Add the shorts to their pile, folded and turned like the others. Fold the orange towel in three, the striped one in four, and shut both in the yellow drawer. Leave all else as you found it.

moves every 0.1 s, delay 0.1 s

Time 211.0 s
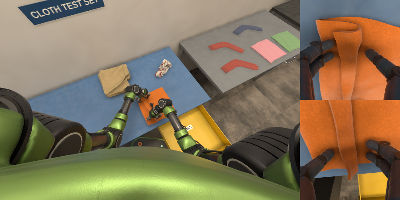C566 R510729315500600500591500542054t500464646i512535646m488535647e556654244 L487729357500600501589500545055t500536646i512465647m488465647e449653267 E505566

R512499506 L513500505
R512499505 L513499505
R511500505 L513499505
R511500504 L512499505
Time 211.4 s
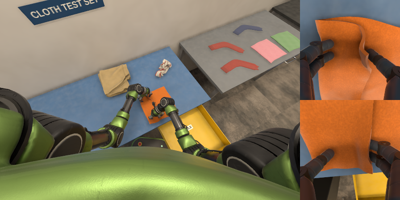C566 R514729318500600500591500542054t500464646i512535646m488535647e556654245 L491729359500600500589500545055t500536646i512465647m488465647e451653270 E505566

R510500504 L511500505
R509500503 L510499504
R507500503 L508499503
L505500502
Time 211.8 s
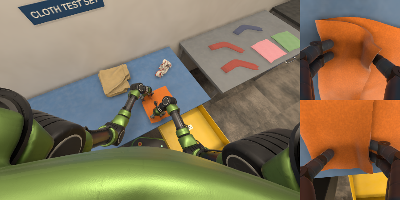C566 R517729319500600500591500542054t500464646i512535646m488535647e556654245 L494729361500600500589500545055t500536646i512465647m488465647e452652272 E505566

R502499500
hold
hold
L500499499
hold
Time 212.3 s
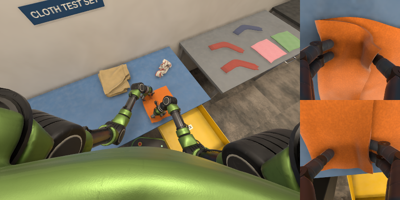C566 R517729319500600500591500542054t500464646i512535646m488535647e556654245 L495729361500600501589499545055t500536646i512465647m488465647e452652273 E505566

R500498500 L500497499
R500494500 L500493499
R501492500 L501491500
R502492500 L502493500
R506495502 L505495501
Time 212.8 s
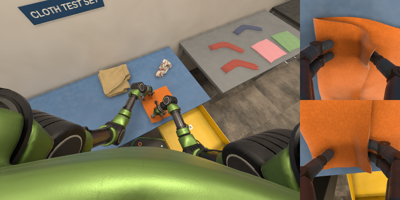C566 R517727319500600500591500542054t500464646i512535646m488535647e556654245 L495727361500600501589499545055t500536646i512465647m488465647e452652273 E505566

R510497504 L510497504
R515498507 L515497507
R519498509 L520498509
R521498510 L521498510
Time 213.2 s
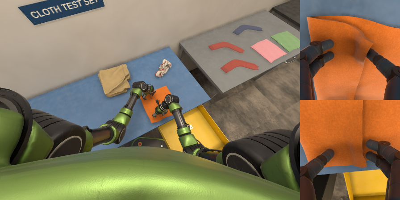C566 R522726321500600500591500542054t500464646i512535646m488535647e556654246 L499726363500600500589499545055t500536646i512465647m488465647e454651276 E505566

R521497510 L521497510
R520495509 L520494509
R519491509 L518491508
R518488508t500503500i500498500m500498500 L518488508t500497499i500502499m500502499
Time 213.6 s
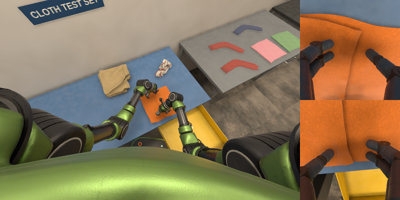C566 R528725325499600500591501542054t500464646i512535646m488535647e555654247 L506725366500600500589500545055t500536646i512465647m488465647e457650280 E505566

R517485508t500509498i500493499m500493499 L517485508t500492498i500506499m500506499
R517484508t500501500i500499500m500499500 L517484508t500497500i500502500m500502500
R516484508t500511498i500491499m500491499 L516483507t500488498i500509499m500509499
R516484508t500501501i500498501m500498501 L517483508t500499501i500502501m500502501
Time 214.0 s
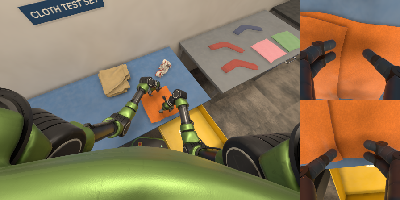C566 R534720328500600500591500542045t500469645i512531646m488531646e556654249 L511720369500600501589500545045t500530645i512469646m488469646e460648284 E505566

R516484508t500507499i500494500m500494500 L516484508t500493498i500506499m500506499
R516485508t500514496i500488497m500488497 L516485508t500487497i500511498m500511498
R516485508t500503500i500498500m500497500 L516485507t500498500i500502500m500502500
R515485507t500508499i500493499m500492499 L515485506t500493499i500506499m500507499
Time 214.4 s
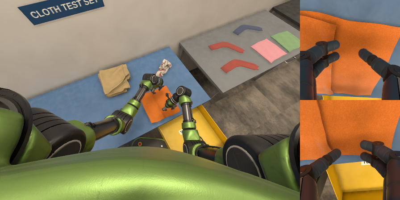C566 R539715330500600500591500542024t500481643i512521645m488521645e556654251 L516715372500600501589500545025t500519643i512478645m488478645e462647287 E505566

R514486506t500494503i500503502m500503502 L515485506t500506503i500498502m500498502
R513486506t500498502i500501501m500501501 L513486506t500502501i500499501m500499501
R513487506t500496502i500502501 L513487506t500504502i500499501m500499501
R512487506 L512487506
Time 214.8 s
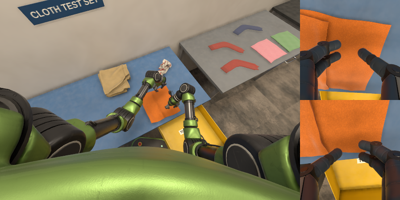C566 R544711333500600500591500542029t500477645i512523646m488523647e556654253 L521711374500600500589500545029t500523645i512476646m488477647e465645290 E505566

R511488505t500499500 L511488505
R510489504 L510489504
R508491504 L508490503
R506493503 L506492502
